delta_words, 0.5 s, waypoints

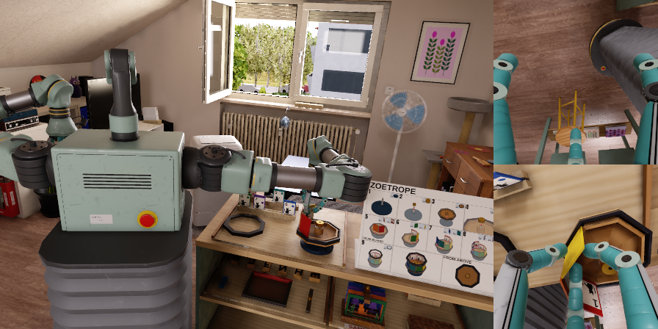R 267 578 1141, -1 100 5, 47 5 -88, 23, tips 0 -21 147, 17 9 147, -16 10 147. L -592 426 1112, 0 100 0, 100 0 10, 142, tips 0 82 147, 71 -41 147, -71 -41 147. Base. Camera 1588, 2 34 94, 100 -6 0

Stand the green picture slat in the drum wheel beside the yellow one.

R left 1 up 19 tipnear 1 open 1t500501500i501500500m499500500 L right 0 B500500500
